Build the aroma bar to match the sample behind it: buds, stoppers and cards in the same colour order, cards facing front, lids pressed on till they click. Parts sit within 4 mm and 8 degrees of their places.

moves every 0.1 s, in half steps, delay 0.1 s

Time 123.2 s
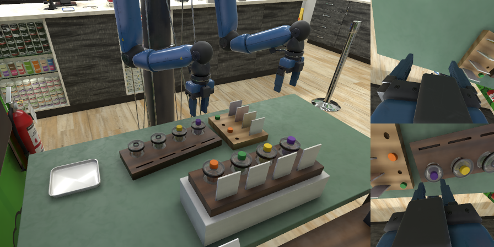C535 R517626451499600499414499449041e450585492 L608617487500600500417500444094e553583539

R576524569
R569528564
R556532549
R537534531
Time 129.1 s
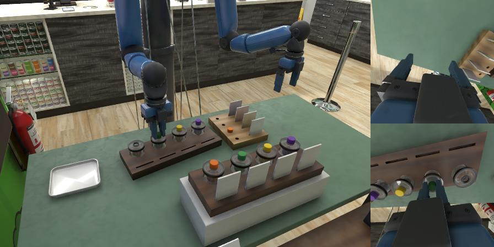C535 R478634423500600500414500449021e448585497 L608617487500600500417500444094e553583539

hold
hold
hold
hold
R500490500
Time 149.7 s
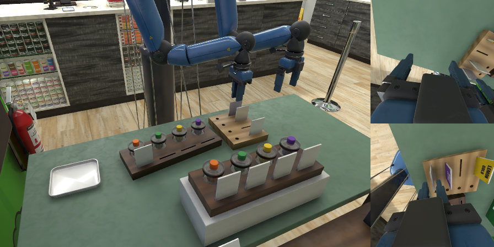C535 R556625477500600500540500408022e478580488 L608617487500600500417500444094e553583539

R498518499
R498536499
R498538499
R498528499
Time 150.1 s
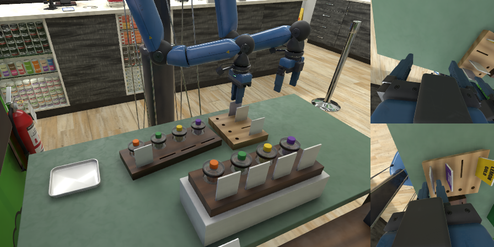C535 R556629477500600500540500408022e477581488 L608617487500600500417500444094e553583539

R500516500
hold
hold
hold
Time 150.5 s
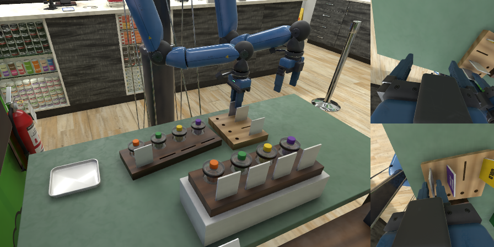C535 R556633477500600500540500408022e477581488 L608617487500600500417500444094e553583539

R499500502500500500478
hold
hold
hold
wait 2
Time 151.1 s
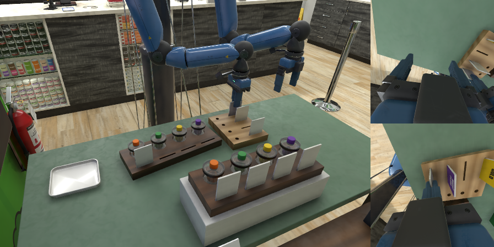C535 R556633477500600500540500408004e477581488 L608617487500600500417500444094e553583539

R500488500
R500470500
R497456498
R494450495
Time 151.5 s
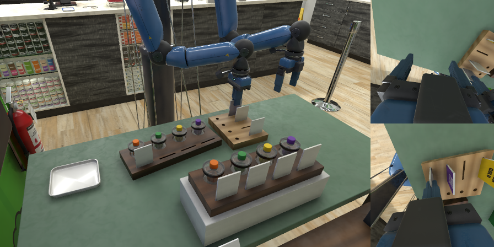C535 R556630477500600500540500408003e477581488 L608617487500600500417500444094e553583539

R483454486
R467462471500498500500
R450472451
R442480427499496502500
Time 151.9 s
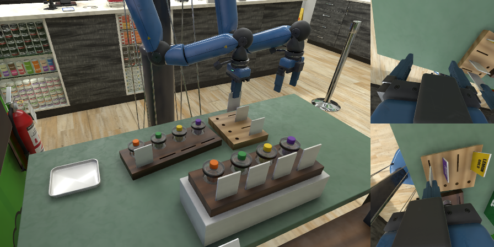C535 R550620472501600500541500409003e473582487 L608617487500600500417500444094e553583539

R444488413499496502500
R446494407499496502500
R449498402499496502500
R452502402
